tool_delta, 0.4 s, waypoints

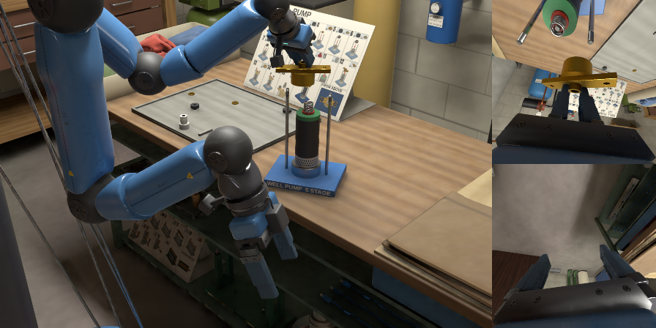R 40 639 784, 34 93 -13, 35 0 94, 94. L 130 499 1403, 37 76 54, -83 0 56, 22. Base. Camera 794, -1 49 87, 100 2 0

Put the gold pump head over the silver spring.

R500499500500500500500 L538458461517498520491 B500500500
